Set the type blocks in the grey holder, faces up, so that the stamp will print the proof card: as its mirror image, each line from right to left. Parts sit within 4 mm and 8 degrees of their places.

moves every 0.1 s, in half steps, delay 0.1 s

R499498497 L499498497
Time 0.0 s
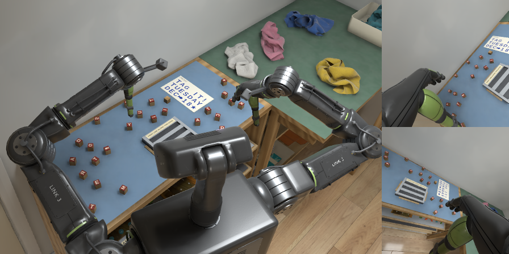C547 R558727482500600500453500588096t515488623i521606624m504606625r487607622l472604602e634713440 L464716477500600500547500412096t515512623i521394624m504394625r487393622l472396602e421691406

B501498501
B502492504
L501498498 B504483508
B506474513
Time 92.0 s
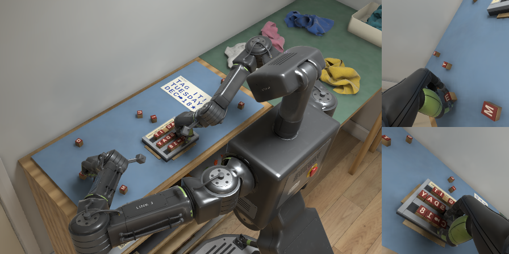C547 R512788506500600500429500571009t515530624i516561626m507545563r490543556l478542551e576718547 L441789457478597489549501413006t515469624i516440625m507456568r490460560l479461555e459718368

R503494500t500495500i499504500 L520456514500522500500m500500497r500499497l500500498
R503486500t500494500i500508499m500498503r500498504l501498502 L537454528500544500500
R503476500t500496500i500506499m500498505l501497503e501494501 L556456543500566500500m500500497l500499498e497478506
R507472510t500499500i500504500m499499507r500498507l500498505e510482507 L569470553500580500500r499499498e492478523
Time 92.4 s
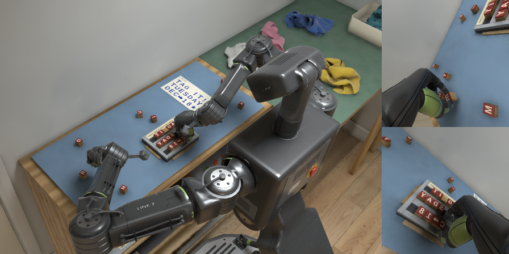C547 R512786506500600500429500571017t515524624i515568625m507543566r490541558l479540553e576717547 L448780463476597496519500402006t515469624i516440625m507456565r491459558l479460553e459714368

R517474522m499500506r500500504l500499504 L571488559500588500500e486482537
R532482545500498500500m499501506r500500503 L570496557500588500500m500499498r499499499l500499499
R545492566r500500502l501500502 L567498554500584500500
R553496580500496500500m500500502r500500502 L566498556500584500500
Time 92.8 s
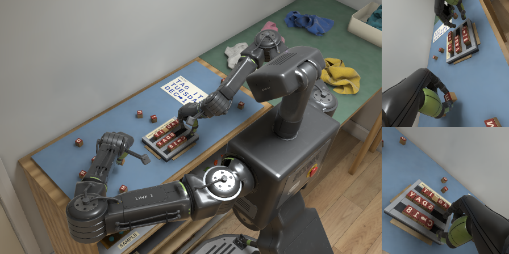C547 R518782516500600500429500570017t515524624i515570626m506543573r490541563l478539557e588713552 L463779476478597511456500410007t515469624i516440625m507455563r490458556l478459551e456712378

R561498590m500500501r500500502l500500502 L569498559501588499500
R565498594500496500500m500500501r500500502l500500502 L573498560501592499500
R563498595500496500500 L574498558501592499500e493526610
R562498594500496500500r500499501 L571498559501590499500e503522620
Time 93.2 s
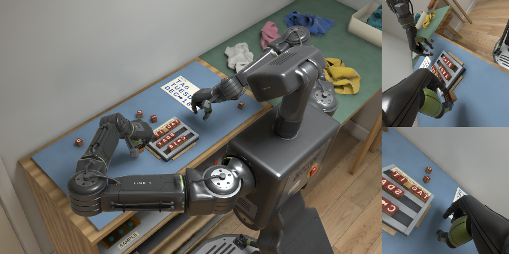C547 R531782536500600500426500568017t515524624i515569626m506543574r490541565l479539559e615712555 L478779490490597522409500458007t515469624i516440625m507455562r490458556l478459551e453716400

R562498594500496500500 L569498559500590500500e516520636
R563498593500496500500 L567498560500590500500e530518638
R562498594 L567498560501590499500e547516647
R561506590500498500500 L566498559500586500500e564512643
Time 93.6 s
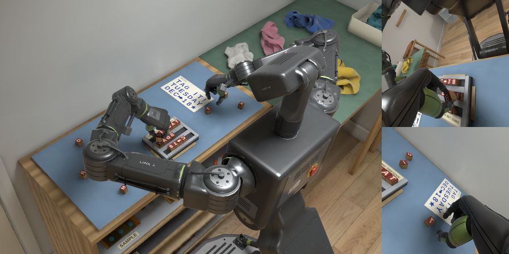C547 R545782557500600500425500566017t515524624i515569626m506543574r490540566l479539559e637712550 L494779504507597523403501526007t515469624i516440625m507455562r490458556l478459551e459720430

R555514584500496500500 L563498556501582501500e578506635
R545520566 L550504543501566501500e575506607
R529518542501498499500 L533512526500542500500
R514512520 L516512510500522500500
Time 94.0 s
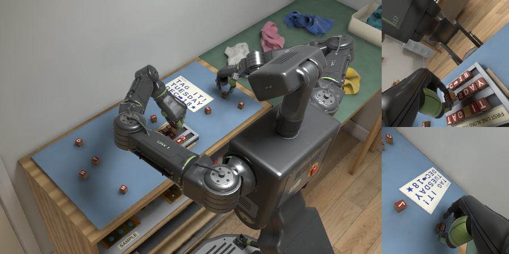C547 R555787573500600499423500564017t515524624i515569626m506543574r490540566l479539559e646713547 L506780514517597517427501568007t515469624i516440625m507455562r490458556l478459551e474722453

L503504500
hold
L500498497501500501500
L501498499
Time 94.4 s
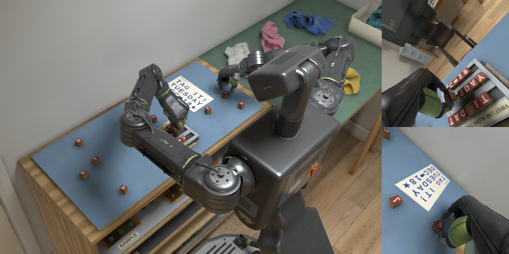C547 R555787573500600499423500564017t515524624i515569626m506543574r490540566l479539559e646713547 L506781514518597517429500571007t515469624i516440625m507455562r490458556l478459551e476722454

hold
hold
R499496496 L497498497
L496498496
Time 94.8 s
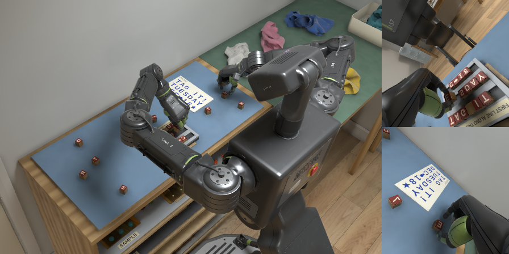C547 R555787573500600499423500564017t515524624i515569626m506543574r490540566l479539559e646713547 L506781514517597517429500571007t515469624i516440625m507455562r490458556l478459551e476722454

L499498496
hold
hold
R499512499t500504500i500494500 L500510494503500503500
R497522500 L500520492507498507500
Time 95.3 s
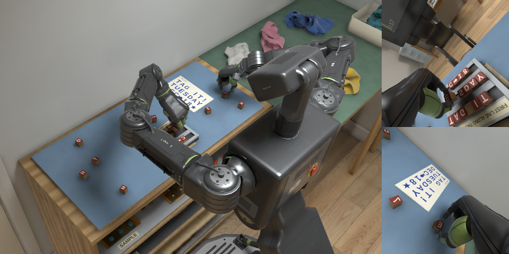C547 R555788573500600500423500564016t515525624i515569626m506543574r490540566l479539559e645714547 L506782514517597518430499571007t515469624i516440625m507455562r490458556l478459551e475722454

R497520497t500504500i500494500 L497522492
R500512497t500504500i501493500 L496520493
Rt500504500i501494500 L497516494
R500500497i501493499 L500512494
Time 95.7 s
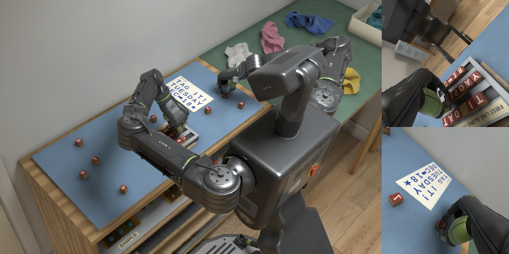C547 R555792573500600500423500564009t515529624i516562626m506543574r490540566l479539559e644714548 L505786513514597520429496570007t515469624i516440625m507455562r490458556l478459551e474725452

Rt500503499i500495498
Rt501509497i501491496m500500498r500500498l500501498
Rt501515495i502487495m500500497r500500497l501500497 L500498497
Rl501501497
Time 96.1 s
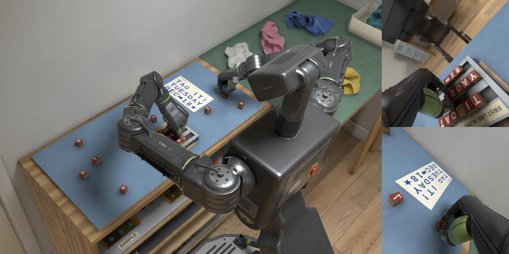C547 R555792573500600499423500564008t515529624i516560625m506544573r490540565l478539558e644715548 L505788513514597520429496570007t515469624i516440625m507455562r490458556l478459551e474725452

Ri502487496m500500497r500500497l501501497
Rm500500497r500500497
Rm500500497l500500498
Ri502486495m500500497r500500497l500500498 L499498496i502513496r500499499
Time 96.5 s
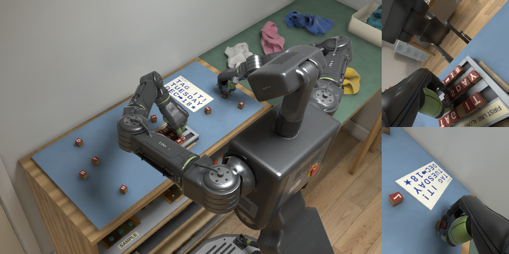C547 R555792573500600499423500564007t515530624i516560625m506544570r490540561l479540555e644715548 L505788513514597520429496570007t515469624i516440625m507455562r490458556l478459551e474725452

hold
Rm500500497r500501497l500501498
hold
Rm500500497l500501498
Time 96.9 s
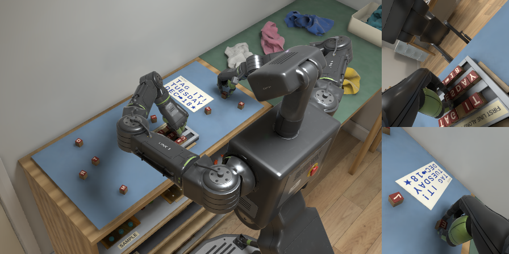C547 R554792573500600500423500564007t515530624i516560625m506544566r490541558l479541552e644715548 L505788513514597520429496570007t515469624i515439626m507455562r490457556l478459551e474725452

R500490497t502513496m500500497r499501499 Lt501492498i501507498
R500480497 Lt500501500i500501500
R496470490 Lt500502500i500498500
R488460478m500501499r500501499 L501496496t500504500i500496500
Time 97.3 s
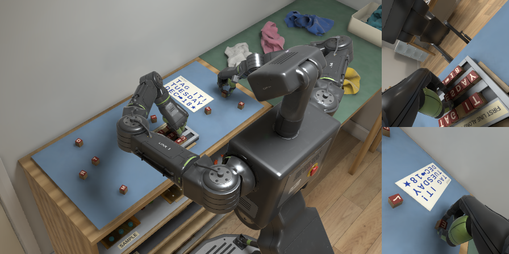C547 R554787572500600500423500564007t516530624i516560625m506544563r490542557l478541551e645714547 L505788513514597520429496570010t515471624i515438626m507455562r490457556l478459551e474725452

R474454455500502500500 L500488497t500506500i500492500m500500502r500501502l500501501
R455454426500504500500e468482513 L500478497t500506500m500501507r500502506l501503503e500484503
R442464405500504500500e445480522 L496472501500494500500t500503500i500496500m499500507r500501505l501502505
R438484395500504500500e424486526 L489472509500482500500m499500506r500501503
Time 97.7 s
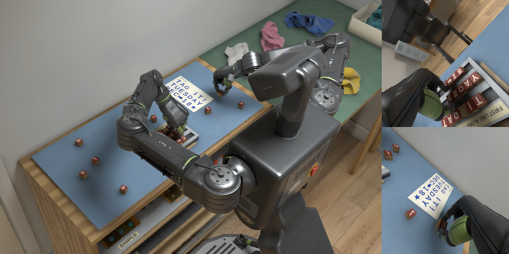C547 R544779555500600500425500566008t516530624i516560625m506545563r490542556l478541551e638710550 L504783513513597520426496568018t515476624i515431626m506456569r490459561l479461555e473722451

R436496393500504500500e403496525 L476478522500462500500t500499500m500500502r500501505
R435498392500504500500e391496523 L461488537500438497500m500500502r500501505l500500502
R435498389500504500500e379498516 L451496547500422497500m500500502
R435496389501504501500e366502503 L447498554500412497500l500500502
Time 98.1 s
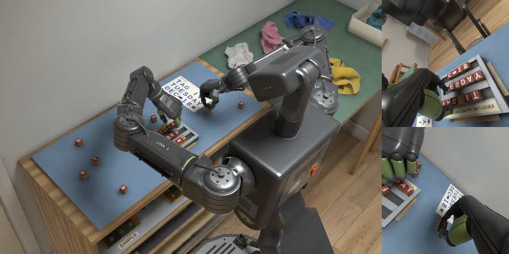C547 R531779535500600500427500568008t516530624i516560625m506545563r490542556l478541551e614709555 L497781521505597524405497533017t515476624i515431626m506456571r490460565l478461557e470722448

R438498395500504500500e364502490 L446504556501412499500m500500502
R441498397500504500500e367502479 L447516554503414497500m500500502l501500502
R451504416499504501500 L457522544503428497500
R468512444 L473520527503452500500m500500502
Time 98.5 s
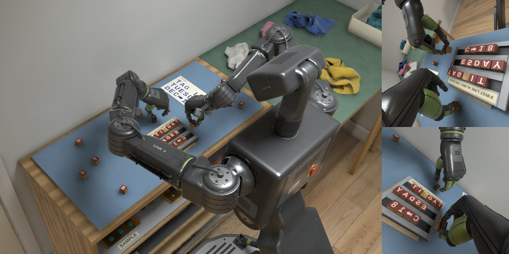C547 R519780514500600500429500570007t516530624i516560625m506545563r490542556l478541551e587710551 L485785533493597523404500472017t515476624i515431626m506456573r490460566l479461559e468723445

R484512470 L487512516501474501500l500500501
R497506489501500501500
hold
R501498499500500500500
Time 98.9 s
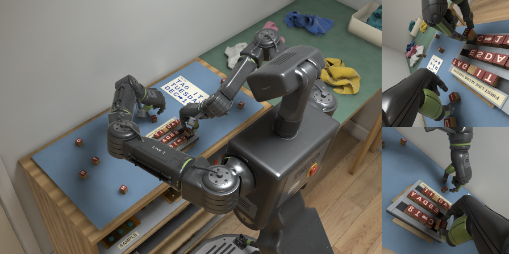C547 R517782510499600501429499571007t516530624i516560625m506545563r490542556l478541551e581712549 L483786535490597522408500461017t515476624i515431626m506456574r490460566l479461560e468724445

hold
hold
R501510499501498501500 L503512500t500495500i500506500
R501520499 L504524499
R500522497501498501500 L504522499t500495500i500507500
